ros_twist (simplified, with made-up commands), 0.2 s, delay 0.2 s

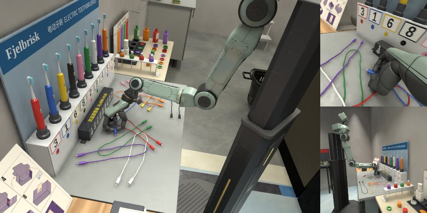R 422 350 10, -31 15 -94, 45 89 0, 0, tips 22 42 128, 25 68 130, 8 54 75, -14 52 67. Base. Camera -314 815 844, 55 -58 -60, -66 -75 11

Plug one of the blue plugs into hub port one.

twist: {linear: {x: -0.004, y: 0.023, z: 0.069}, angular: {x: -0.05, y: 0.02, z: -0.93}}
gripper: {position: 0.000}
thumb: {thumb_x: 0.001, thumb_y: 0.010, thumb_z: -0.005}
index: {index_x: 0.002, index_y: -0.014, index_z: -0.005}
middle: {middle_x: 0.000, middle_y: 0.000, middle_z: 0.000}
ring: {ring_x: 0.000, ring_y: 0.000, ring_z: 0.000}
cmd_vel: {linear: {x: 0.000, y: 0.000}, angular: {z: 0.00}}
